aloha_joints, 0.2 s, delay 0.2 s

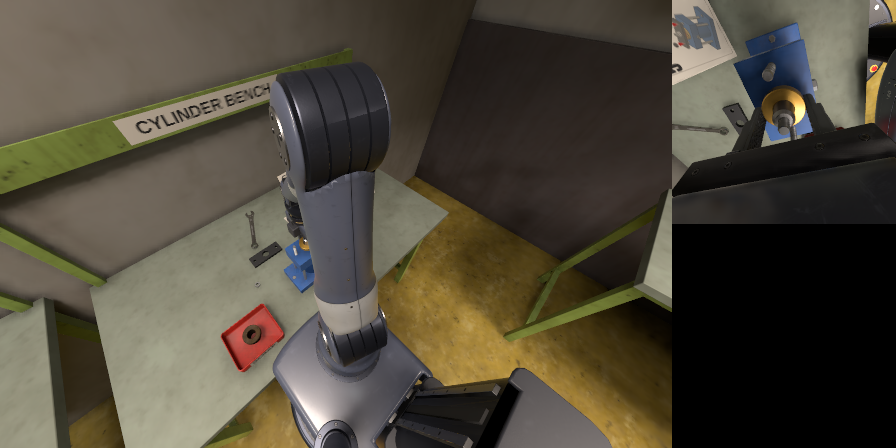R joints 19 20 116 0 45 -108, 352 -101 185, 0 0 -100, -100 2 0, 52. Torso joints 541. Base. Camera -4 102 780, 46 -42 -78, -68 -73 0
[0.334, 0.346, 2.018, -0.001, 0.780, -1.888, 0.47, 0.541, 0.000, 0.000, 0.000]

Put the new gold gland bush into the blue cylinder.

[0.334, 0.363, 2.025, 0.000, 0.755, -1.889, 0.38, 0.541, 0.000, 0.000, 0.000]
